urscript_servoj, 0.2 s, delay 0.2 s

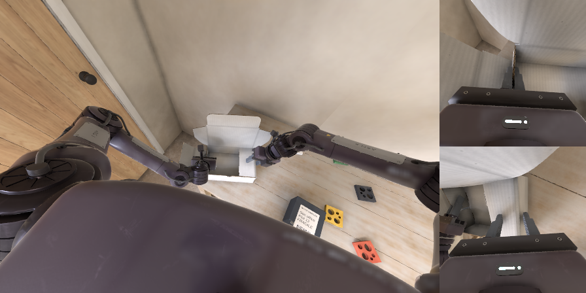R joints 75 33 -106 94 -47 -1 132, 447 -27 860, -1 40 -92, 25 -89 -39, 44. L joints 55 47 -127 110 39 -71 91, 420 204 814, 70 20 -69, 27 -96 0, 2. Torso joints 805. Base. Camera 115 22 1500, 48 17 -86, 34 -94 0
servoj([1.3132, 0.5719, -1.8446, 1.6341, -0.8174, -0.0182, 2.3103]) # right
rq_move(152) # right
servoj([0.9679, 0.8216, -2.2112, 1.9149, 0.6812, -1.2333, 1.5943]) # left
rq_move(249) # left
set_torso([0.805])
set_base([0.000, 0.000, 0.0000])

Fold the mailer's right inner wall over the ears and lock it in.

servoj([1.3107, 0.3280, -2.0033, 1.6957, -0.8645, -0.7211, 2.5130]) # right
rq_move(151) # right
servoj([0.9685, 0.8011, -2.2372, 1.8789, 0.6997, -1.2064, 1.5961]) # left
rq_move(255) # left
set_torso([0.804])
set_base([0.000, 0.000, 0.0003])
